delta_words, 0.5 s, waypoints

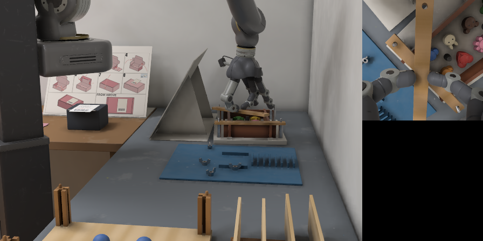R 185 349 1617, -6 99 10, 75 -2 66, 16, tips 0 -22 158, 30 108 169, 0 17 160, -30 116 165. Base. Camera 453, 0 23 97, 100 1 0

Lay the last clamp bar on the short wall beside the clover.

R right 44 down 4 away 163 tipaway 1 ccw 35 tipleft 2 close 14t500502499i500500500m500497499r500500500 B500500500
